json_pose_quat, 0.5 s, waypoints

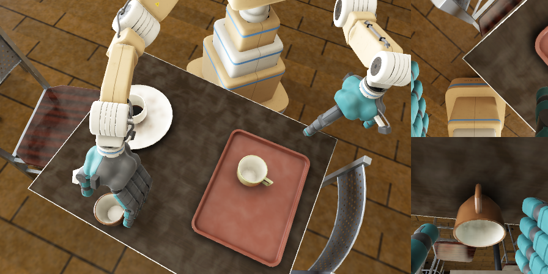R 619 -736 847, 34 -28 -90, 65 76 1, 116, tips 0 -73 180, 43 69 184, 14 69 184, -14 69 184, -43 69 184. L 627 -37 859, -4 0 -100, 0 -100 0, 156, tips 0 97 180, 43 -93 183, 14 -93 183, -14 -93 183, -43 -93 183. Camera 880 -610 1656, -38 19 -90, 36 93 5
{"right": {"position": [0.619, -0.736, 0.847], "rotation": [0.211, 0.337, 0.915, -0.075], "gripper": 0.116, "thumb": [0.000, -0.073, 0.180], "index": [0.043, 0.069, 0.184], "middle": [0.014, 0.069, 0.184], "ring": [-0.014, 0.069, 0.184], "little": [-0.043, 0.069, 0.184]}, "left": {"position": [0.627, -0.037, 0.859], "rotation": [0.001, -1.000, -0.002, 0.022], "gripper": 0.156, "thumb": [0.000, 0.097, 0.180], "index": [0.043, -0.093, 0.183], "middle": [0.014, -0.093, 0.183], "ring": [-0.014, -0.093, 0.183], "little": [-0.043, -0.093, 0.183]}}

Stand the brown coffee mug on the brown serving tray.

{"right": {"position": [0.634, -0.749, 0.807], "rotation": [0.213, 0.336, 0.914, -0.076], "gripper": 0.104, "thumb": [0.000, -0.066, 0.180], "index": [0.043, 0.064, 0.184], "middle": [0.014, 0.064, 0.184], "ring": [-0.014, 0.064, 0.184], "little": [-0.043, 0.064, 0.184]}, "left": {"rotation": [0.001, -1.000, -0.002, 0.023]}}
